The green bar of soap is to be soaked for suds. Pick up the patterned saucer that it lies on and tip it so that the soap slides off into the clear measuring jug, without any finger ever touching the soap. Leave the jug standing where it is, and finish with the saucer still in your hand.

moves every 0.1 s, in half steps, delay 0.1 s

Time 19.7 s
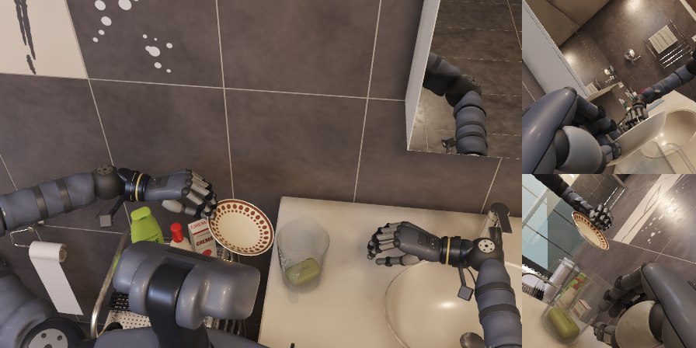C545 R558760443432571519432429519013t515533625i521560625m504561625r488561622l472563609e602747355 L467728448574567489434574508000t515460624i522446625m504447624r488449619l473449609e352705414

hold
hold
hold
hold
hold
hold
hold
hold
hold
hold
hold
hold
hold
hold
Lt507471486i497520490
hold
hold
Lr500498502
hold
hold
Lr500500501
hold
hold
Lr500501500
hold
hold
hold
hold
hold
hold
hold
Lr500501499
hold
Lr500499501
hold
hold
hold
Lr499500500
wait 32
Lt508472486i497521489m500512493r500501500
hold
hold
Lm503510494
hold
hold
Lm501511493
hold
hold
hold
hold
hold
Lt506472487m501511494
hold
hold
hold
hold
hold
hold
hold
hold
hold
hold
hold
hold
hold
hold
Lt505472487
hold
hold
hold
hold
hold
hold
hold
hold
hold
hold
hold
hold
hold
hold
hold
hold
hold
hold
hold
Lt505472486i497522488m502512493
hold
hold
Lm498511494
hold
hold
hold
hold
hold
hold
hold
hold
hold
Lt507472486m498512493
done
